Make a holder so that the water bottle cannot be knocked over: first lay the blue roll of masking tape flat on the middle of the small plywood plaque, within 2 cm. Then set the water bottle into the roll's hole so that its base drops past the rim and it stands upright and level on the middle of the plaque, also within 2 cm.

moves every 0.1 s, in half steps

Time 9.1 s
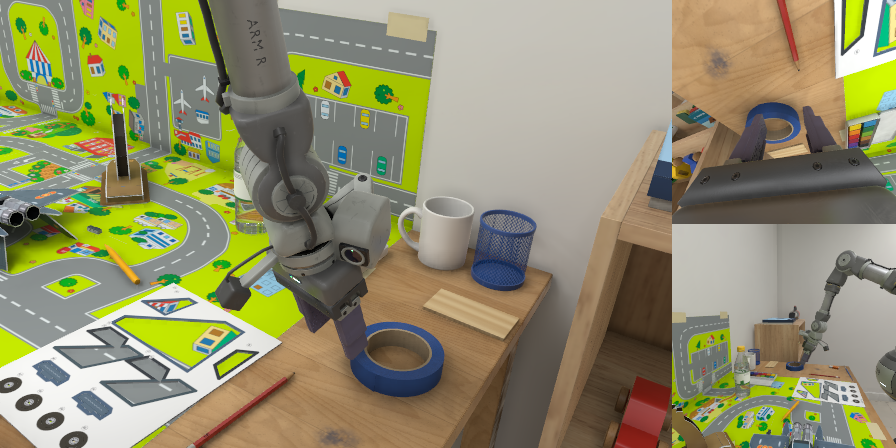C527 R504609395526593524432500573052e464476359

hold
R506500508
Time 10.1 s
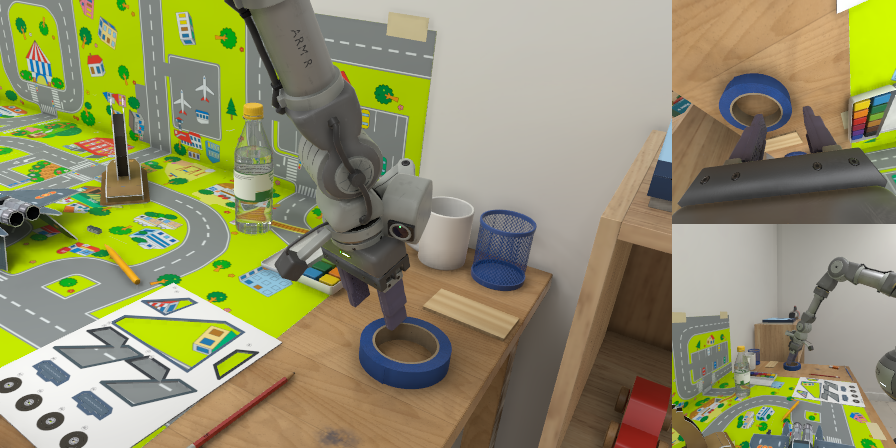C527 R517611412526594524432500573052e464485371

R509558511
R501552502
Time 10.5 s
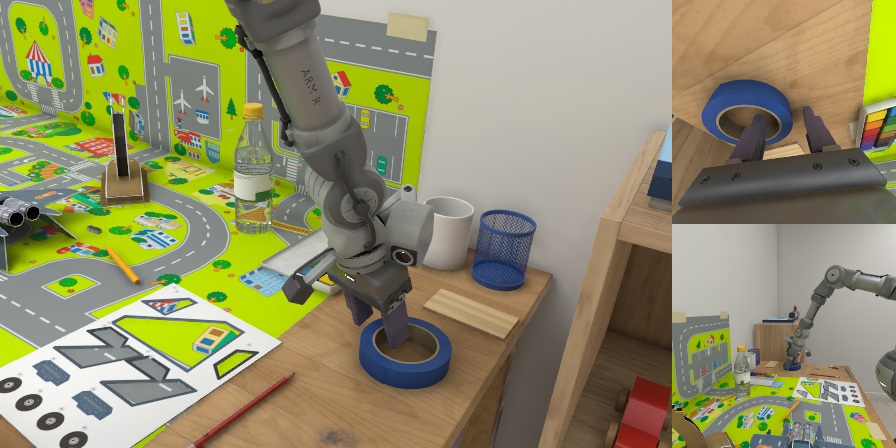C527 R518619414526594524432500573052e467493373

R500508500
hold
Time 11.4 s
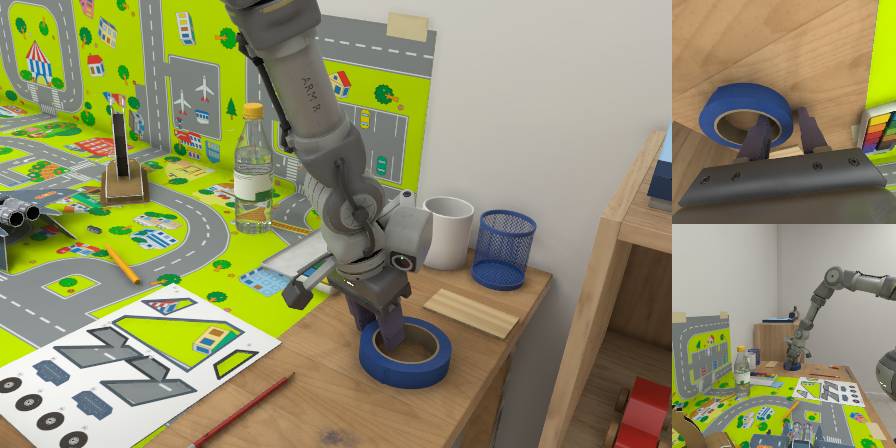C527 R518620414526593524432500573029e467494373

R499500498500500500460
hold
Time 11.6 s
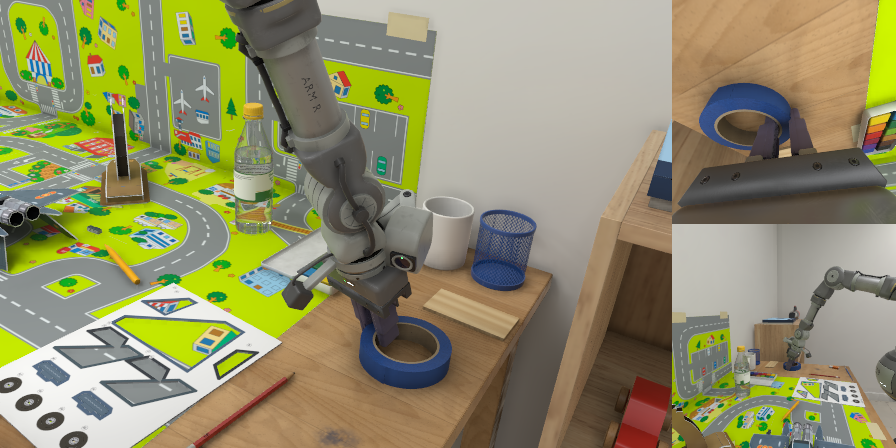C527 R518620414526593524432500573019e467494373

hold
R500500500
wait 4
R500486500
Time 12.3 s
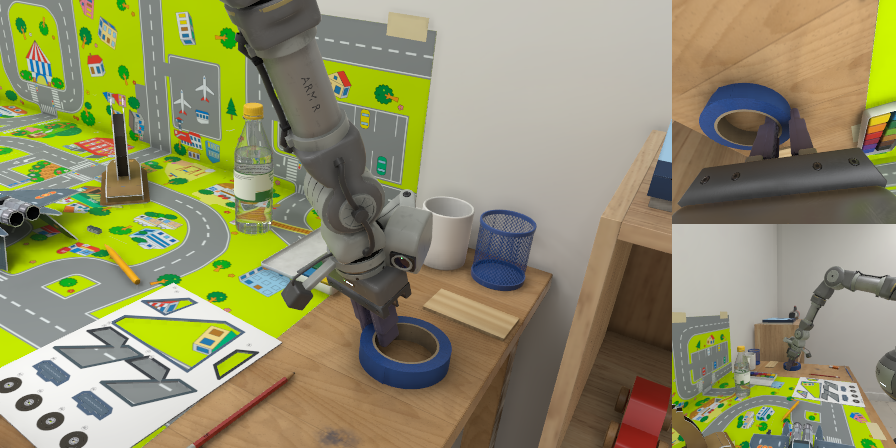C527 R518620414526593524432500573019e467493373

R501472502
R508444507500496500500
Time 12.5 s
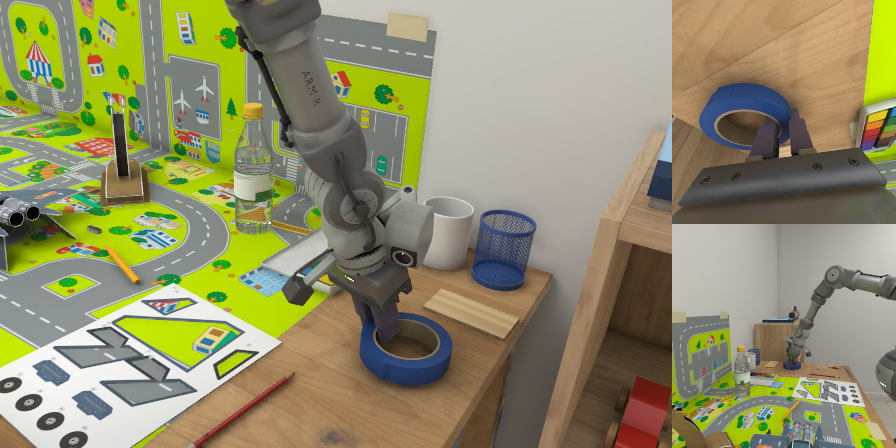C527 R519618414526593524432500573019e467492373

R516428518500490500500
R537432537499484498500
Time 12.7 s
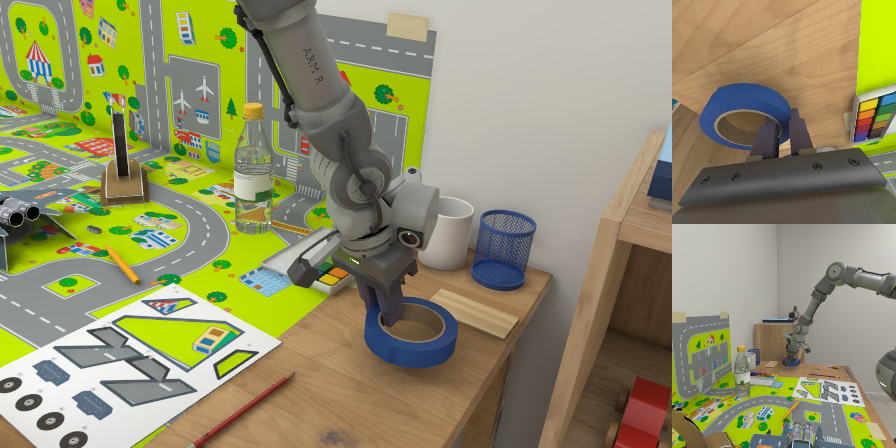C527 R520612416525593525430500571019e466489372

R557448557500478500500
R580472577500474500500
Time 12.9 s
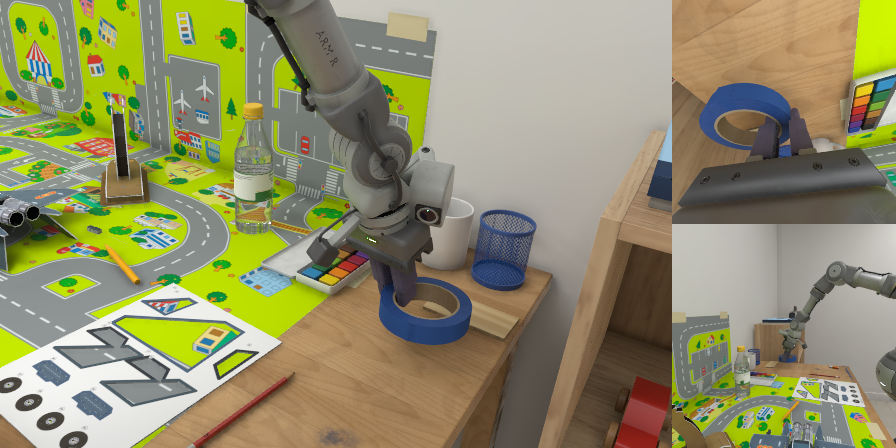C527 R525608421523594526425500567019e465488372

R592490588502472499500
R593508587502474499500
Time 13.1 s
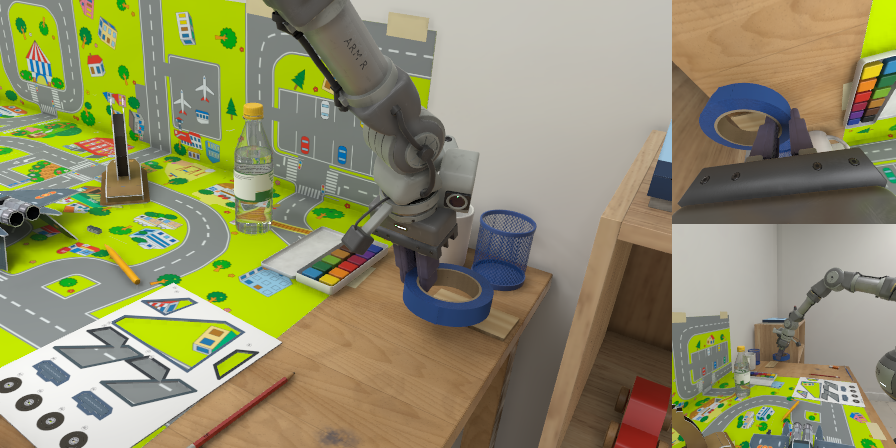C527 R533607428521594528420500560019e468495373

R583524580502480496500
R559532556502486496500
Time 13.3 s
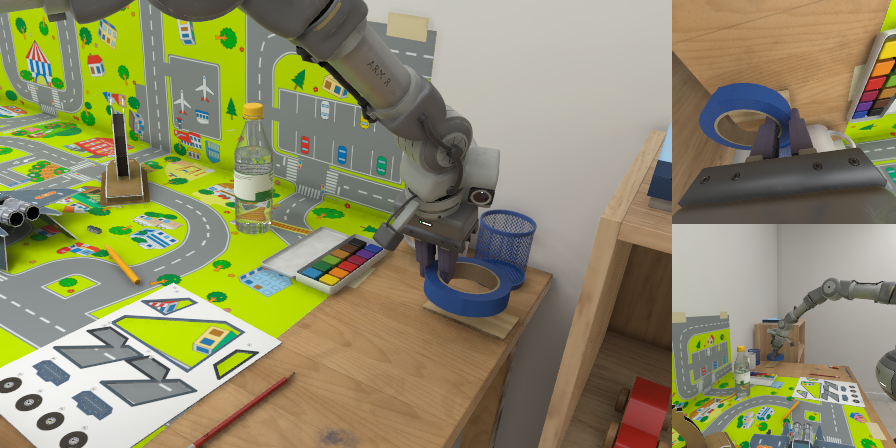C527 R540609434519594529417500555019e470506375

R534534534
R515524513502498499500
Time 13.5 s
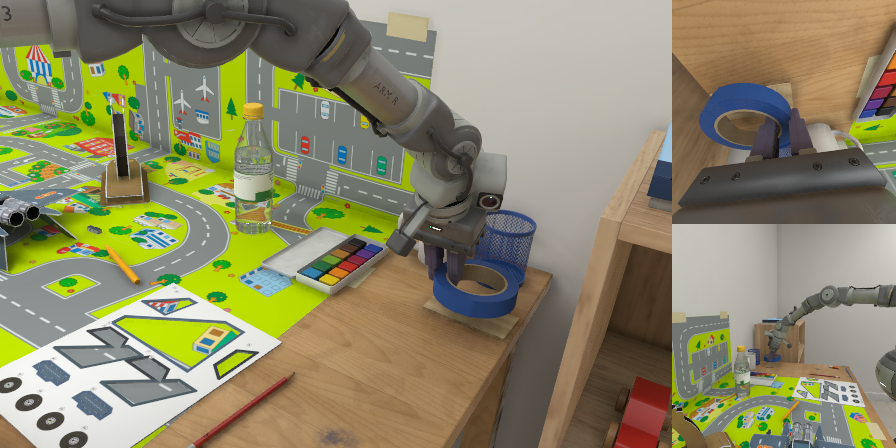C527 R542612437519593530416500554019e470515377

hold
hold
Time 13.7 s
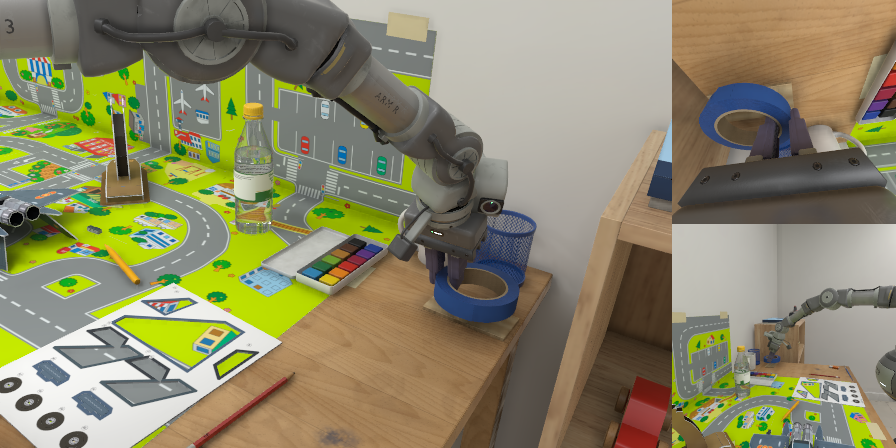C527 R543613437519593530416500554019e470518377

hold
hold
R500506500
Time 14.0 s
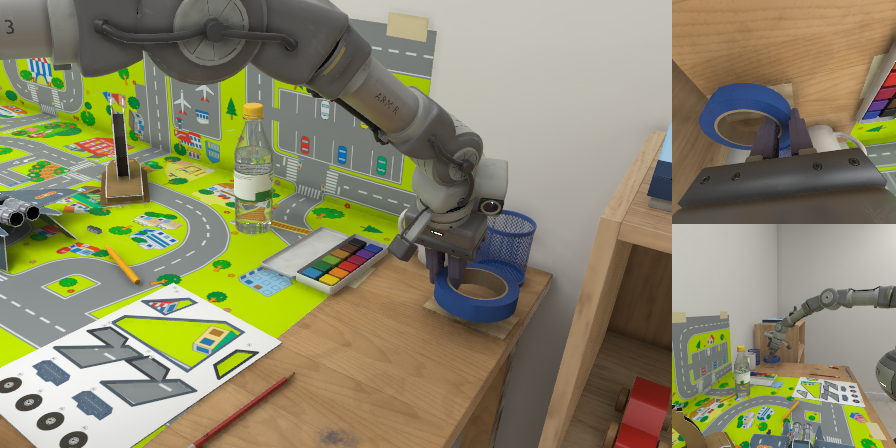C527 R543613437519593530416500554019e470518377

R500512500
R498522501
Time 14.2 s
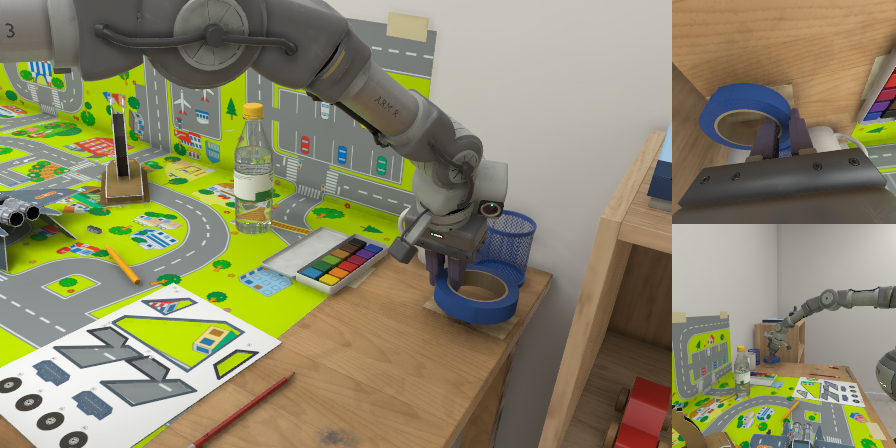C527 R543614437519593530416500554019e470519377

R497528500
R497526500500500497500
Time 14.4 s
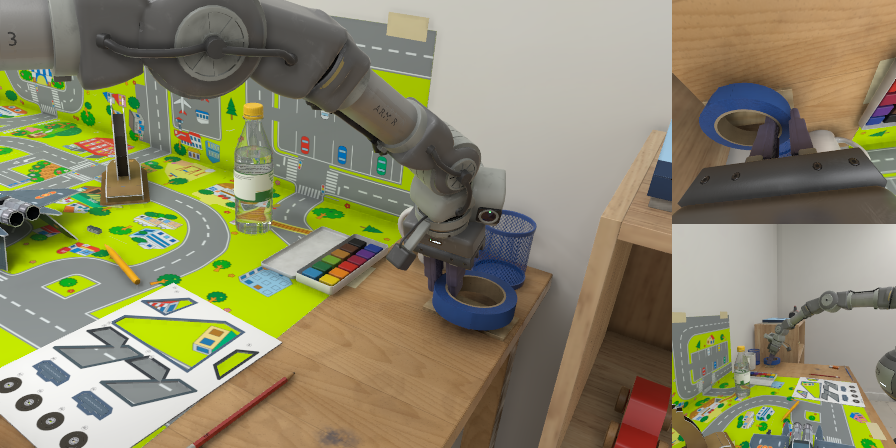C527 R543617437519593530416500554019e470521377

R500520500
hold
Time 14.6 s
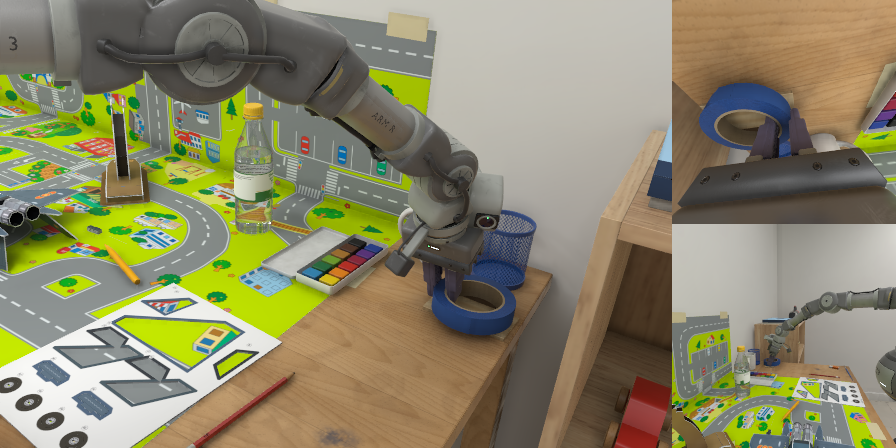C527 R543619437520593530416501554019e470522377

hold
hold
R500502500500500500533
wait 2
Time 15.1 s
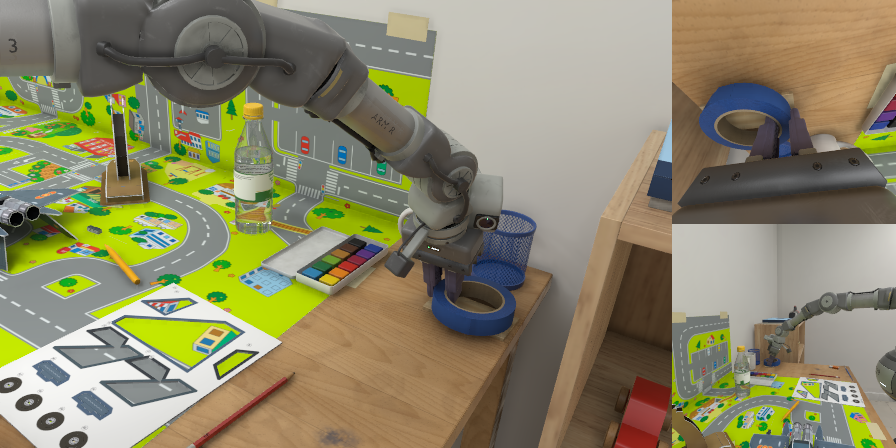C527 R543619437520593530416501554019e470523377

hold
hold
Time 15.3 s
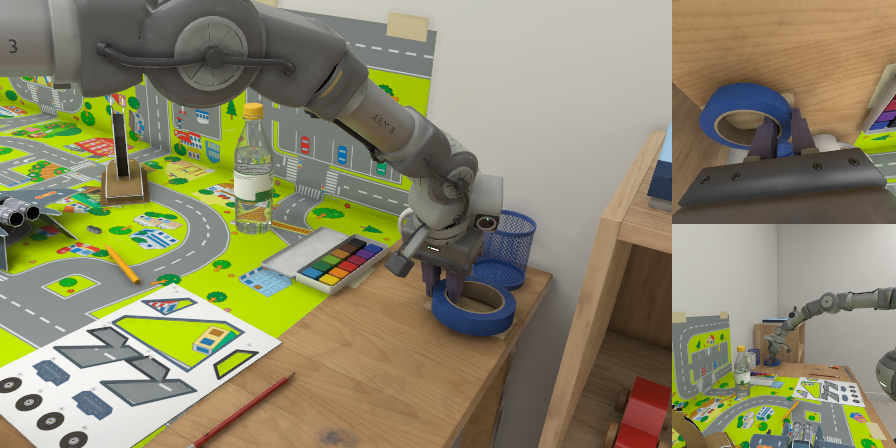C527 R543619437520593530416501554034e470523377

hold
hold
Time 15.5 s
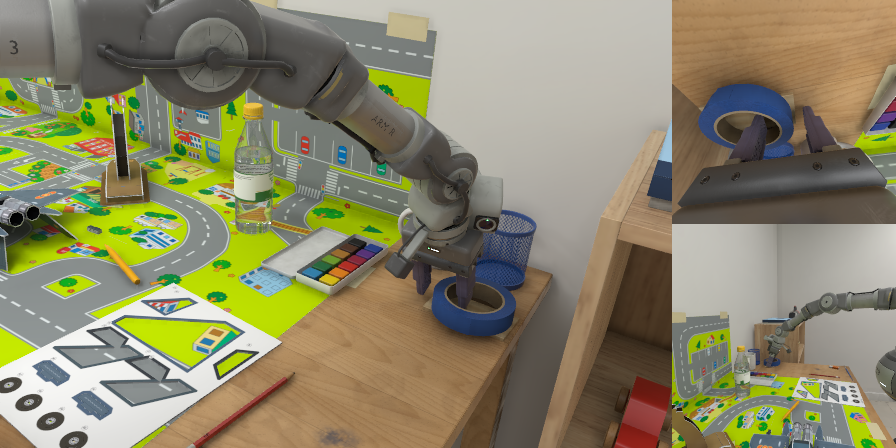C527 R543619437520593530416501554052e470523377

hold
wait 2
R500486500
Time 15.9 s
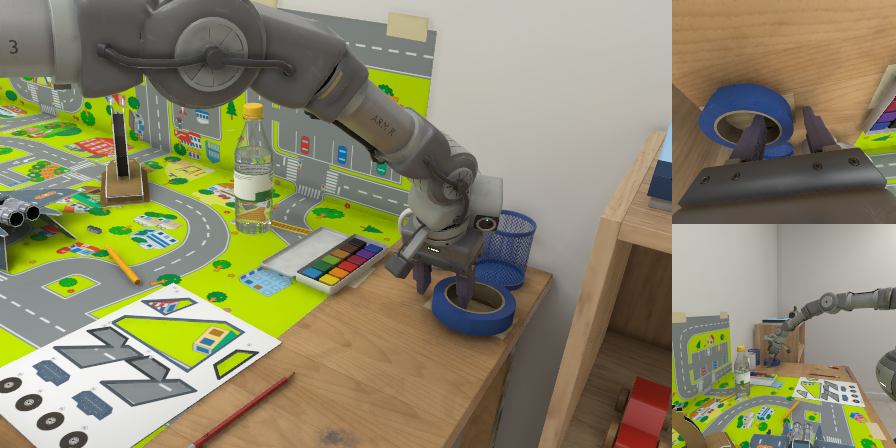C527 R543619437520593530416501554052e470523377

R500470500
R497438500
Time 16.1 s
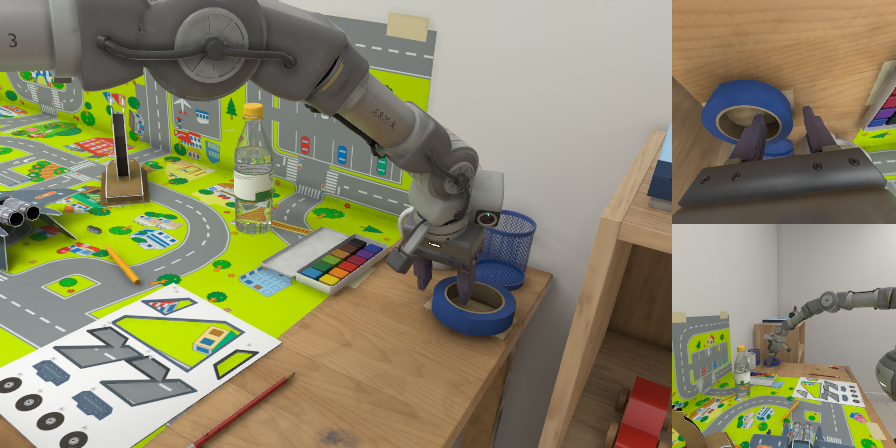C527 R543617437520593530416501554052e470522377

R494412502
R481390512
